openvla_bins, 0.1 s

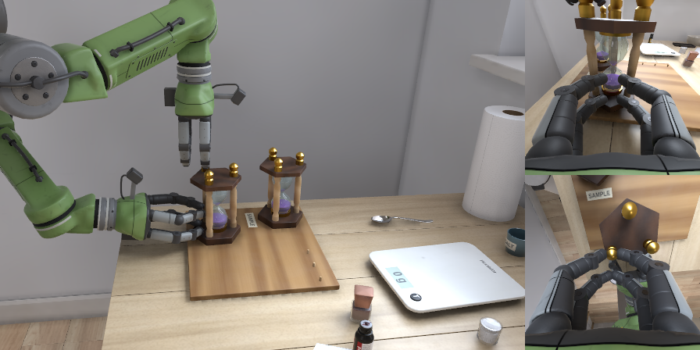R -125 -30 911, -4 91 41, 7 41 -91, 12, tips 18 -14 146, 18 13 146, -18 4 146, -18 -6 145. L -126 83 926, 94 8 32, 27 40 -88, 13, tips 18 15 146, 18 -15 146, -18 -15 147, -18 15 147. Base. Camera 506, 4 -91 -41

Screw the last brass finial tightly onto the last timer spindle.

129 127 131 126 165 145 0 128 128 128 128 128 128 128 128 128 128 128 128 128 128 128 128 128 128 28 128 128 128 128 128 128 128 128 128 128 128 128 128 128 128
